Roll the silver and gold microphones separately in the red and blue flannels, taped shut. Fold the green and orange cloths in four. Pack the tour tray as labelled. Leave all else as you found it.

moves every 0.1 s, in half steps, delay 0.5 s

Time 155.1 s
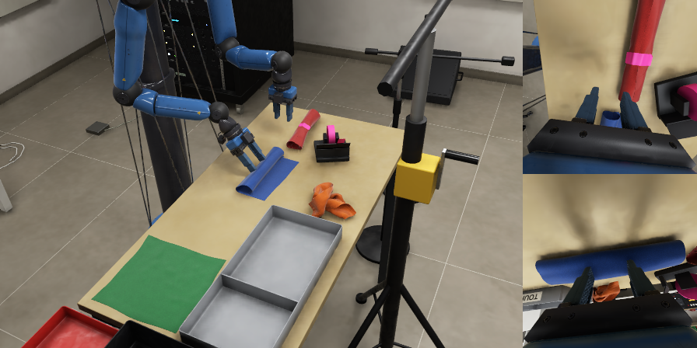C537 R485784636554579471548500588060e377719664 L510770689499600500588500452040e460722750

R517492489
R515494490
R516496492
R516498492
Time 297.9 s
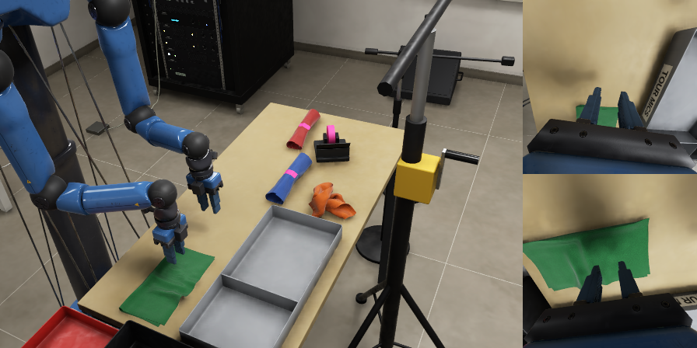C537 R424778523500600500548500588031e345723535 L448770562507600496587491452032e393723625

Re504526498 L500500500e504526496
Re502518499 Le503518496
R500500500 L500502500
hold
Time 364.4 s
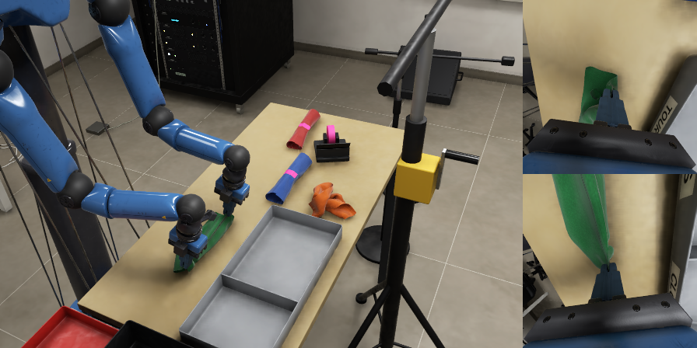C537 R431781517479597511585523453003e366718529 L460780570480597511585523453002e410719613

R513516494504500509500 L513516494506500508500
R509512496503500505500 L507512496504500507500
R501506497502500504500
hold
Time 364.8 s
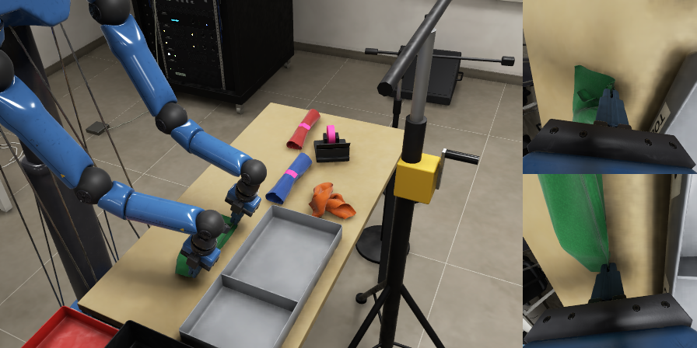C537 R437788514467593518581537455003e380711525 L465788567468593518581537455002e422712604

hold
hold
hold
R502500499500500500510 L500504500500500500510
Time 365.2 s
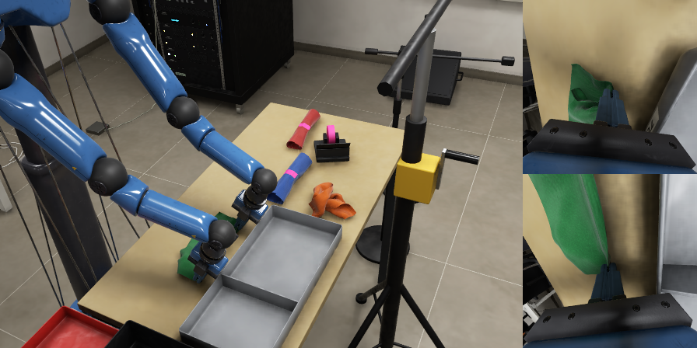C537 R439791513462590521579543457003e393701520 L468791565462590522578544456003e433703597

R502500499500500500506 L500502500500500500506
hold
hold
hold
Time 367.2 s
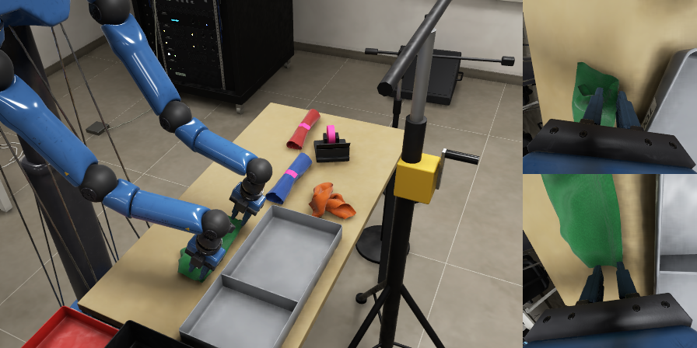C537 R439784513468593518582536455026e385708523 L468783565469593518582536455026e426709602

R494462519493500486500 L505462540493500486500
R492464520493500486504 L505466546494500487504
R493470521494500487500 L505472546494500487500
R495478525494500487500 L508478547494500487500
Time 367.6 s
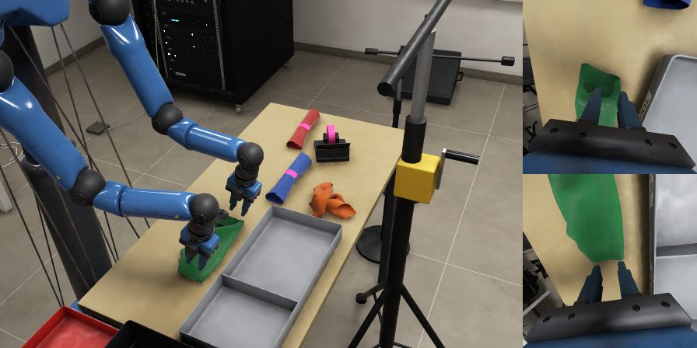C537 R439775513479597512585524453030e375714526 L469775567479597512585524453030e418715608

R496484533494500487500 L508484552494500487500
R497488544492500488500 L506488557494500487500
R500490554492500488500 L505490564494500487500
R503492559495500489500 L505492564494500487500
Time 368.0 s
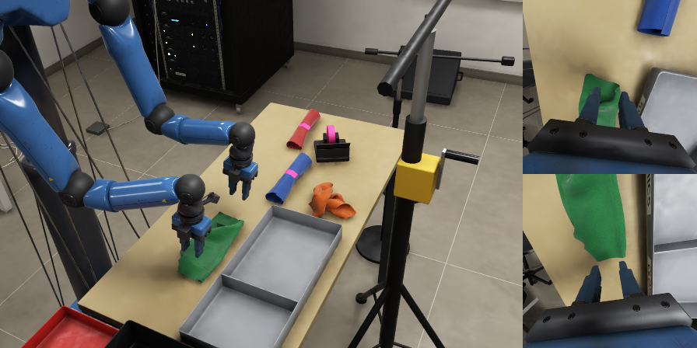C537 R438768517488599506587513452034e367718530 L470767575488599507587514452034e411719615

R504494552496500491500 L504494556495500489500
R503496541496500493500 L504496543496500493500
R503498523 L503498523
hold
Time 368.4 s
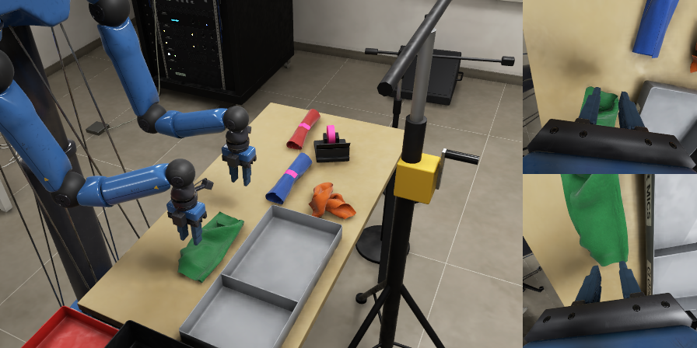C537 R437763526499600500588501452034e360720534 L472763588499600501587501451034e403722623

hold
hold
hold
hold
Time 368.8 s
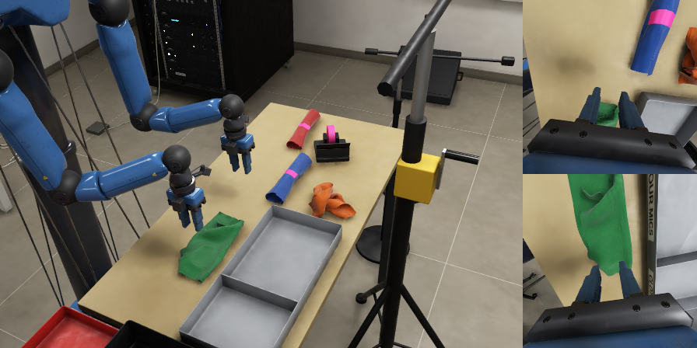C537 R438762536505600496587494452034e357721537 L472762599506600497587493452034e396723628

hold
R498500501
hold
hold
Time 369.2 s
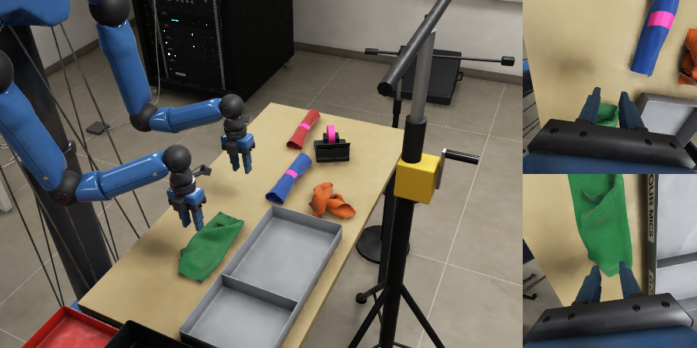C537 R438762536506600497587494452034e356721537 L473762600506600497587493452034e396723628

hold
B497501500
B490507499
B480514499
B472520499
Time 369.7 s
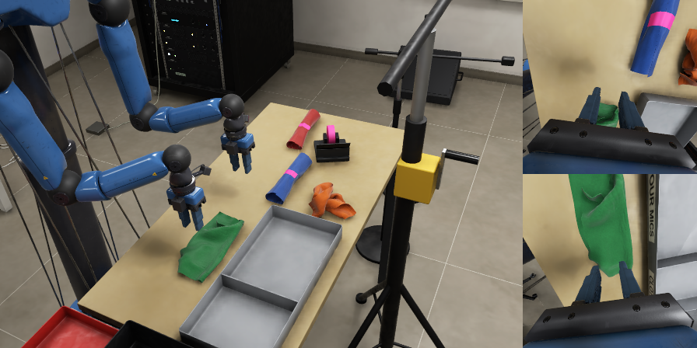C537 R438762537506600497587494452034e356721537 L473762600506600497587493452034e396723628

B468522499
B470522498
B476517499
B486510499
hold
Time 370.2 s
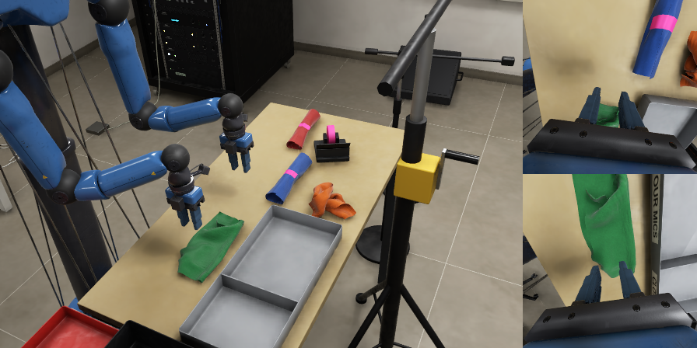C537 R436763540505600497587494451034e354721542 L471762603506600498587494451034e394723633

hold
hold
hold
hold
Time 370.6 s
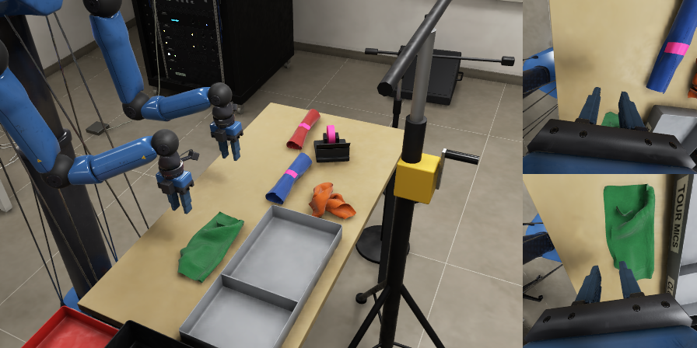C537 R428762555506600496587493451034e347721556 L463762618506600496587493451034e387723647

hold
hold
hold
hold
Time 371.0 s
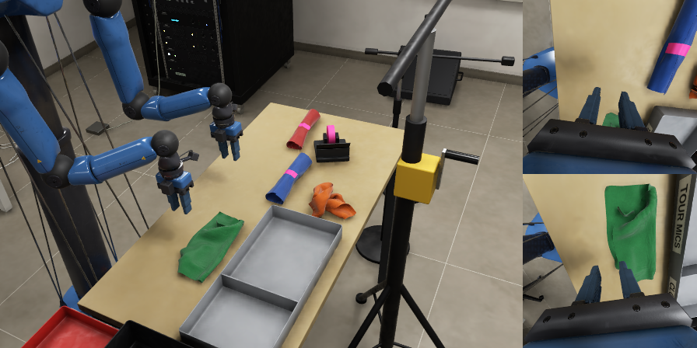C537 R428763555505600497587494451034e346721557 L463762618506600497587493451034e386723648

hold
R508504503500496500500 L504500498501494502500
R514508511501492502497 L503500501499488503500
R521512516501488502500 L505500502497484504500
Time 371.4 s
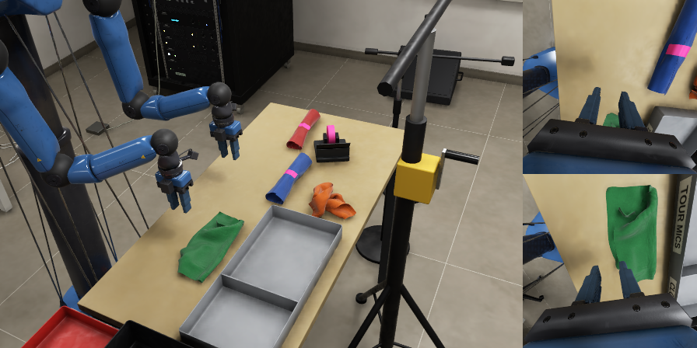C537 R427762557506600496587493451034e346721557 L462762620506600497587493451034e386723648

R527514518501486502500 L509500500497482504503
R530518516501484502500 L512500496500478504500
R535520516501482502500 L513500494498476505500
R535522516502482504500 L513500494498476505500
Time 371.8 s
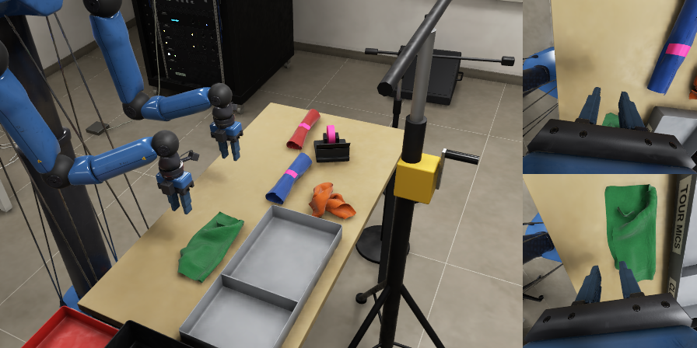C537 R428763556506600497588494452034e347721557 L463762619506600497588494453034e387723647

R534520519502482504497 L511500495498474505503
R532518520501480502500 L510500497498474505500
R531518518501482502500 L510500497498476505500
R530516516501484502500 L510498497498480505500
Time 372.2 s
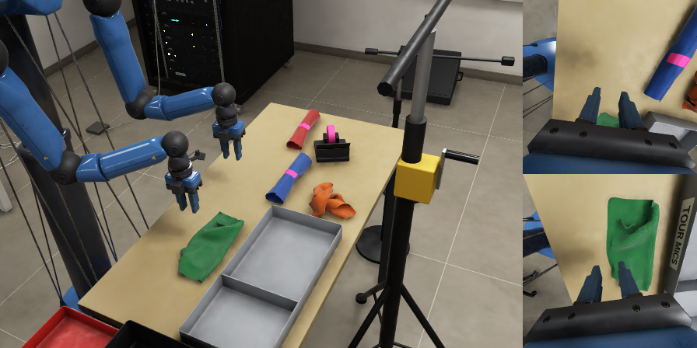C537 R433766559504600498592495460031e352719558 L464762619503600496593496463034e390722647

R525514514501486502500 L508500498500482504500
R519512511501490502500 L507500496499486503503
R515508508502492499497 L505500497498490501500
R506504504502496499497 L502500499498494501500
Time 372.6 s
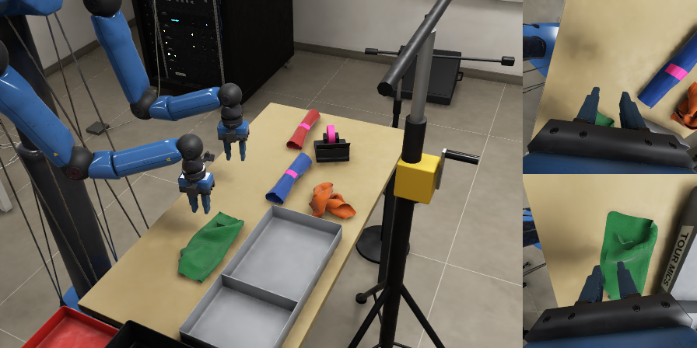C537 R441771563501600499597498476028e361716559 L467763617499600495599500485038e394722645

R501500502
R500498500500500500497
hold
hold
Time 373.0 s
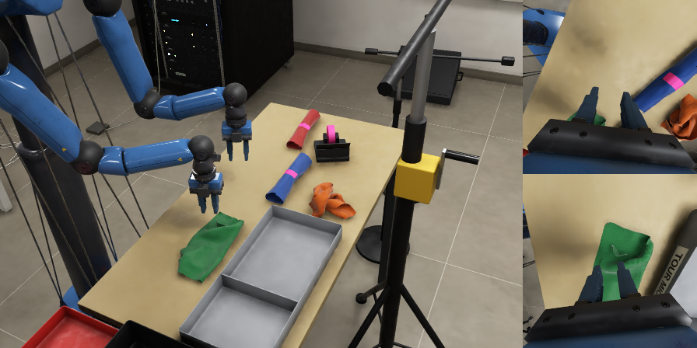C537 R447775567500600500599500486028e368713560 L469763617497600494600503499041e397721645

hold
hold
hold
R499500503 L499498503
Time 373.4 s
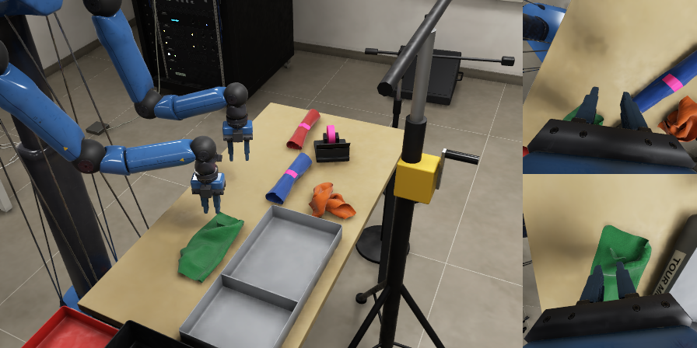C537 R448775567500600500599500488025e369712560 L470763617496600493600504502041e397721645

hold
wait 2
R505518506500498500500
R510536511500496500500
R508544512500494500500
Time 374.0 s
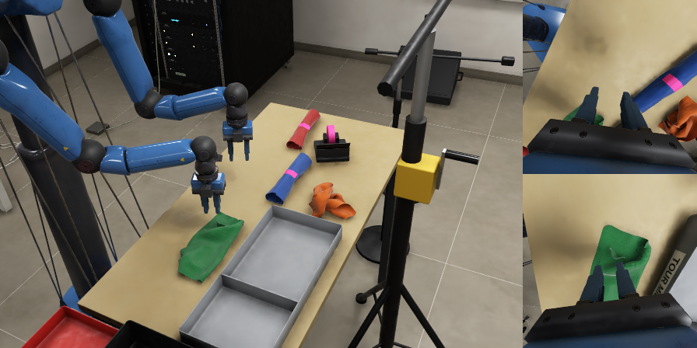C537 R448775567500600500599500488025e369712560 L470762617496600493600504501041e397721645

R508544512
R506542508
R502538504
R501530502
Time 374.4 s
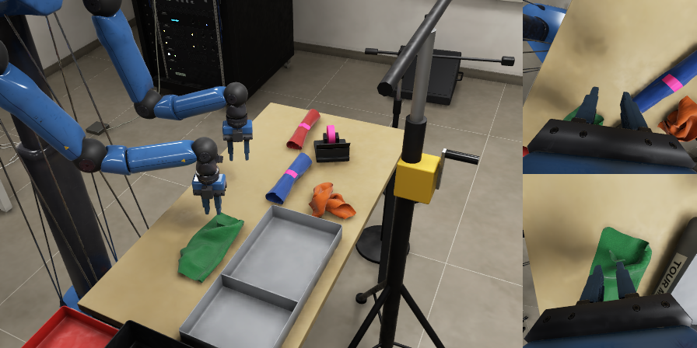C537 R449777568500600500599500488025e370712561 L470762617497600493600504501041e397721645

R500524500
hold
R500502500
hold
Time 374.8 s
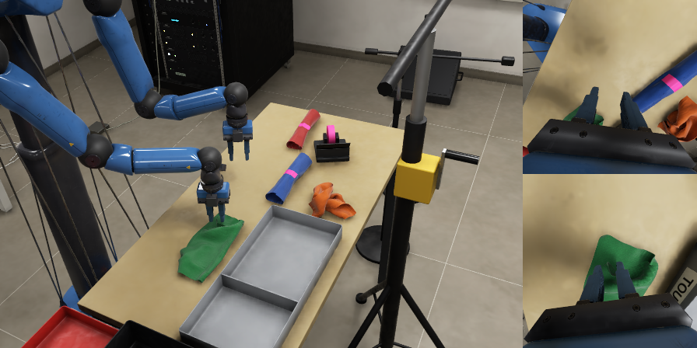C537 R451788570499600500600501491025e374710562 L470762617496600493600504501041e397721645

R498500501500498500491
hold
hold
hold
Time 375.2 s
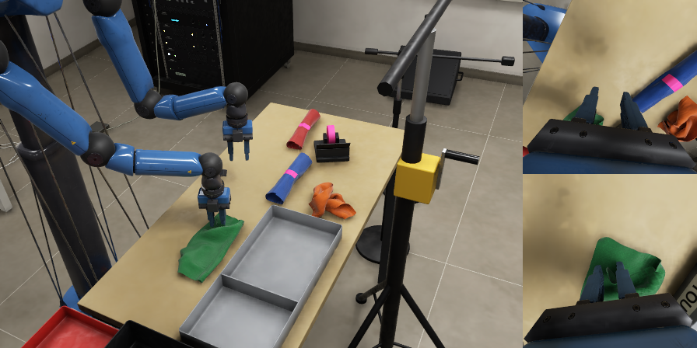C537 R451792570500600500600500491025e375708562 L470762617496600493600504501041e397721645

R500500500500500500484
hold
hold
hold
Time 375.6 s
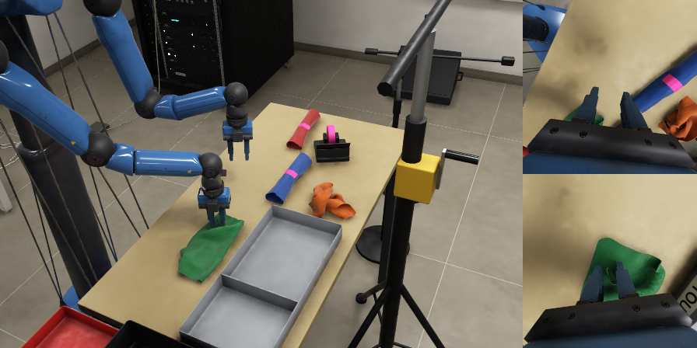C537 R451792571500600500600500492020e375708562 L470762617496600493600504501041e397721645

hold
hold
hold
hold
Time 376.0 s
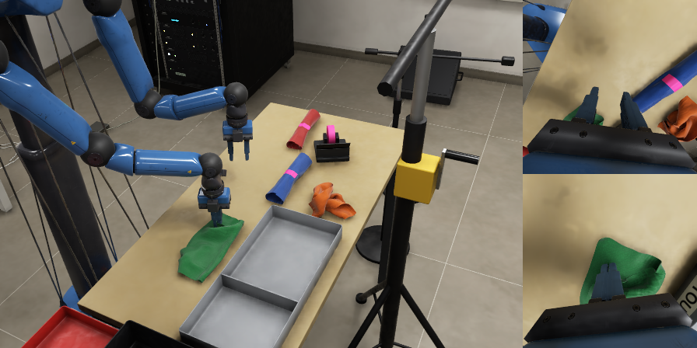C537 R451792570500600500600500492002e375708562 L470762617496600493600504501041e397721645

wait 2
R499486498500496500500 L500500500500498500500
R496474497500490500500 L499500498
R494470496500486500500 L499500498500496500500
R493470495500484500500 L497500499500494500497
R495474494500482500500 L497500499501494502500
R496482493500480500500 L499500498501492502500
R496486491500480500500 L499502498500492500500
R496488491500478500500 L498502496500492500500
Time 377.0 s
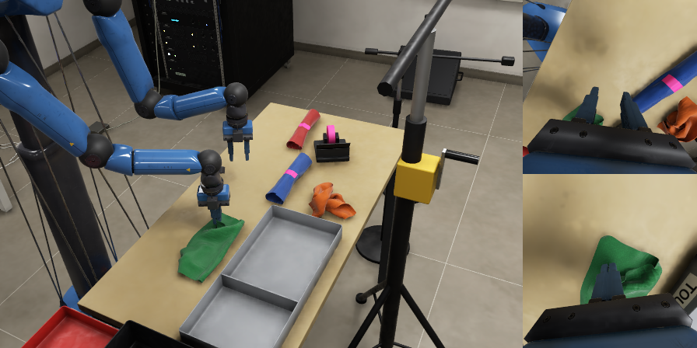C537 R450789570500600500600500497002e374709562 L470763617496600493600504503041e397721645

R496490491500476500500 L496502497500490500500
R493490490501476497500 L496502497500490500500
R495488489501474497500 L496502497498490501500
R495490489502472499500 L497502495499490503500
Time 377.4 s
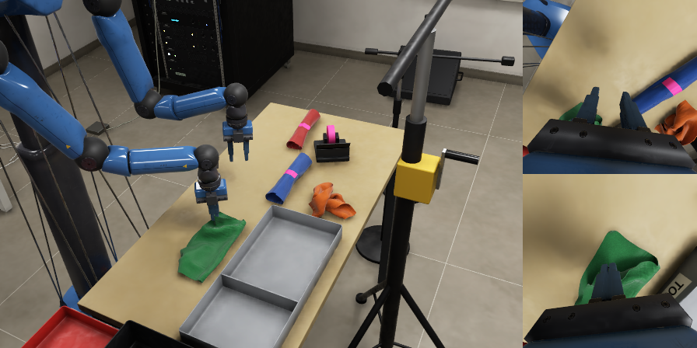C537 R449783569500600500599500511002e371711561 L470763617496600494600504508038e398721645

R494492487502472499500 L497502495501490502500
R494492487501470497500 L497502495500490500500
R494492487501470497500 L497504495500488500500
R494492487503470496500 L496504496499488503500
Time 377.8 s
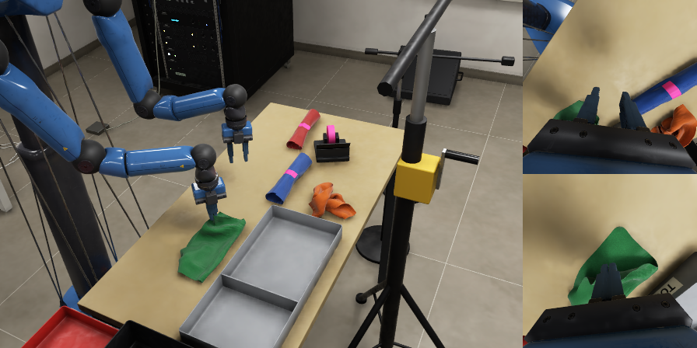C537 R448781567501600501596499527002e369713560 L469763616496600493599505515038e397721645

R494494487503470496500 L495504494499490503500
R492494488501470497500 L496504491500488500497
R494494487502470499500 L493506486500486500500
R494496487502470499500 L491508482499486503500
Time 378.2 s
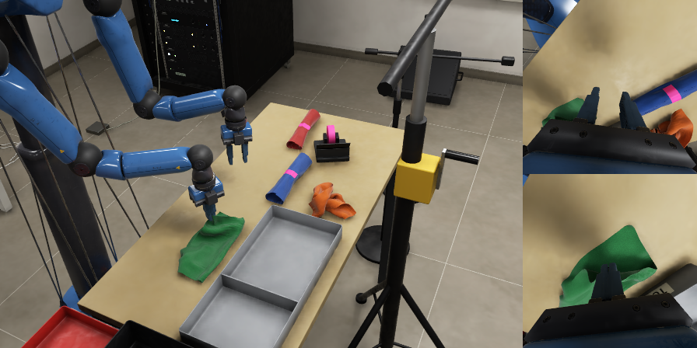C537 R447779564502600503587497550002e366714559 L468764615496600493597506524038e396721645

R494496487501470497500 L490512480499484503500
R494498487501470497500 L489512479499484503500
R495498489501470497500 L487514475499484503500
R493500490501472497500 L487514473499482503500
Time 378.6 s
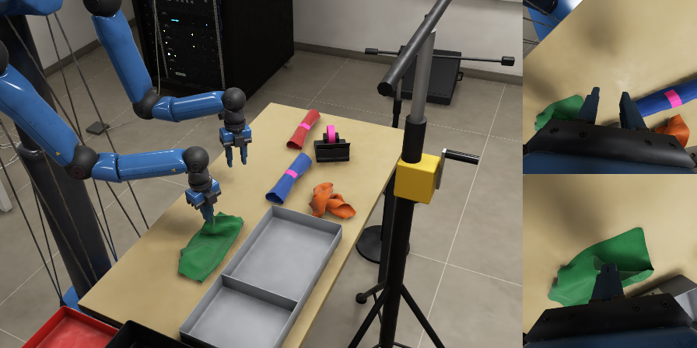C537 R445778561504600505573494569002e363715557 L467765613496600492594507533038e396721644

R494500487501472497500 L487514473497482504500
R494498487501468497500 L487514473497484504500
R495498489501466497500 L487514475498486501500
R495500489501466497500 L487516473498486501500
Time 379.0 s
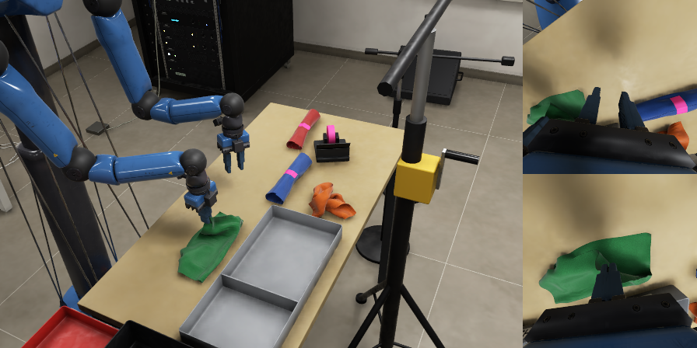C537 R444777558504600507555492583002e362716556 L465768608495599491589509544035e395721644

R494500487498466496500 L487516475499488503500
R494500487498464496500 L488512477499490503500
R496500487500462496500 L489512479499490503500
R496500487500464496500 L488514477499492503500
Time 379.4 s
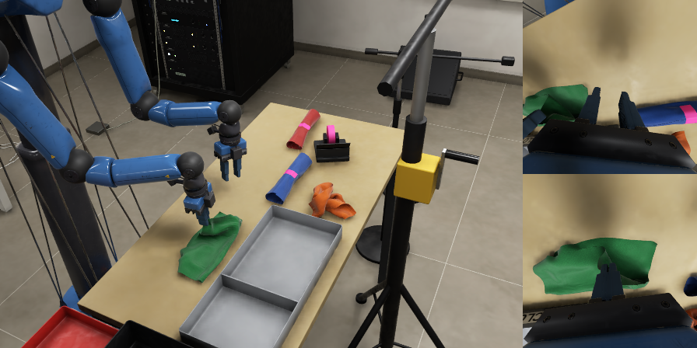C537 R443777556504600508536491593002e360716555 L463771603494599489583511554035e394722643

R495500489500466496500 L490514476499492503500
R495498489500466496500 L490516476499492503500
R496498488500468496500 L487516475499492503500
R497500490500470496500 L488514477500492504500
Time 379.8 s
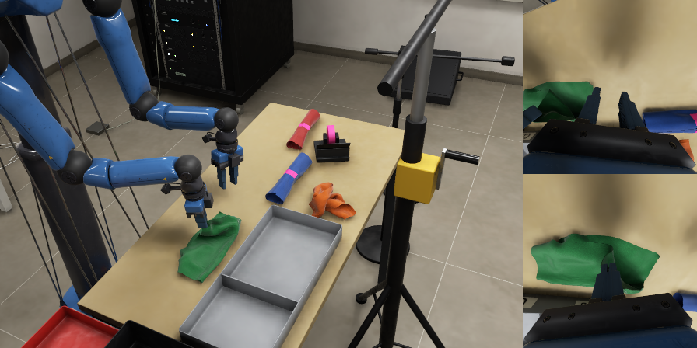C537 R442777553505599509506490599002e359717554 L460775597493599488577513562035e394722642

R496500493500474496500 L490514476500494504500
R496500493498476496500 L491514478501496502500
R497500495498480496500 L491514482501496502500
R498498496501486497500 L492512484500496504500
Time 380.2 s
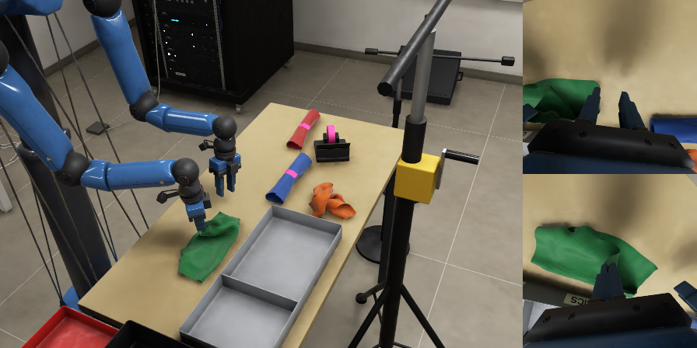C537 R441777550506599511479490597002e358717553 L457778591492599487573515567035e394721641

L495508485499496503500
R500500500500498500500 L496506491
R500500500 L497502495
L499500498501500502500
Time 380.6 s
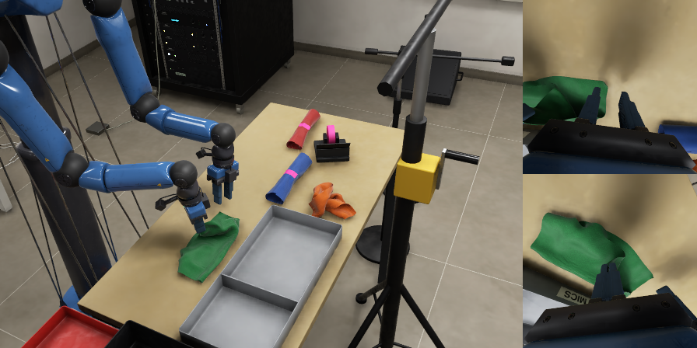C537 R440777548506599511460492591002e357718552 L455782586490599487569516570035e395721639

hold
hold
L500510500
L500520500
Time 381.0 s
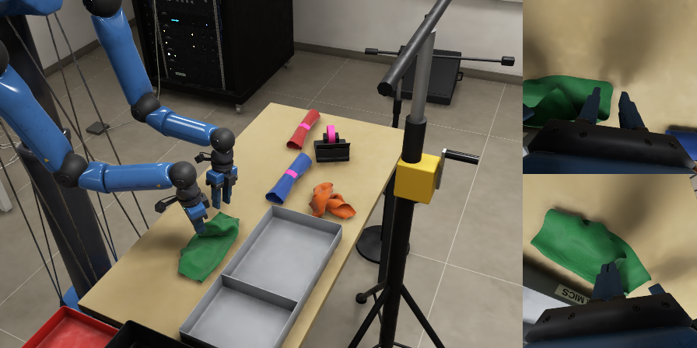C537 R440777548507599512456492589002e357718552 L454784584488598487567517572035e396721638

L502528499
L502530499
L500526500
L500520500
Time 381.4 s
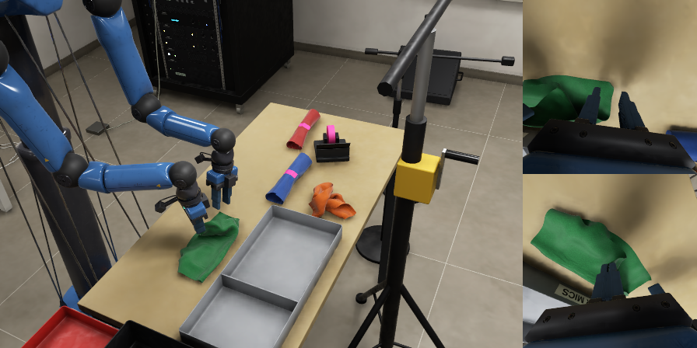C537 R440777548507599512456492589002e357718552 L454784583488598487567518572035e396721638

L500512500
hold
hold
L500500500500500500494
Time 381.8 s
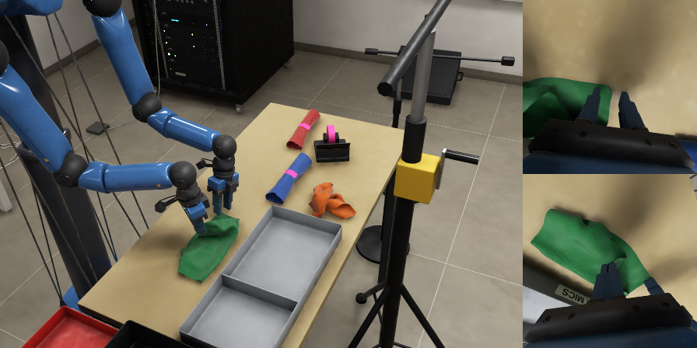C537 R440777548507599512456492589002e357718552 L454789583487598487567518572035e397720637

hold
hold
hold
hold
hold
